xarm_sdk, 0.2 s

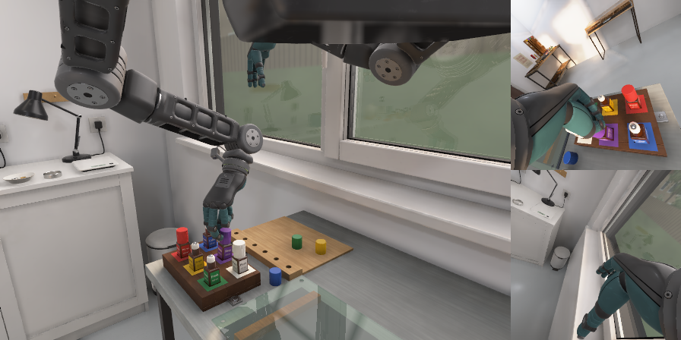R 672 -43 421, 0 0 -100, 100 1 0, 96, tips 15 -12 123, 21 106 124, 4 106 125, -13 107 122. L 365 141 97, 0 0 -100, 76 -65 0, 1, tips 22 -42 123, 23 -56 125, 6 -60 126, -10 -41 61. Camera -325 234 432, 93 -25 -27, -26 -96 -3
right.set_servo_cartesian([672.0, -43.1, 420.6, -179.8, 0.0, 90.5])
right.set_gripper_position(850)
right.move_thumb(15.0, -12.0, 123.1)
right.move_index(21.1, 105.7, 124.2)
right.move_middle(4.0, 106.3, 125.3)
right.move_ring(-12.5, 106.7, 121.6)
left.set_servo_cartesian([365.5, 141.4, 96.8, -179.9, 0.0, 49.1])
left.set_gripper_position(8)
left.move_thumb(22.4, -41.9, 122.6)
left.move_index(23.4, -55.6, 124.9)
left.move_middle(6.5, -59.9, 125.9)
left.move_ring(-10.1, -41.1, 61.2)

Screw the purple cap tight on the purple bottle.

right.set_servo_cartesian([671.8, -44.5, 420.5, -179.8, 0.0, 90.4])
left.set_servo_cartesian([364.3, 135.2, 97.3, -179.9, 0.0, 52.8])
left.set_gripper_position(198)
left.move_thumb(15.4, -25.9, 124.6)
left.move_index(23.4, -67.3, 126.0)
left.move_middle(6.4, -68.0, 125.7)
left.move_ring(-10.2, -40.1, 65.2)
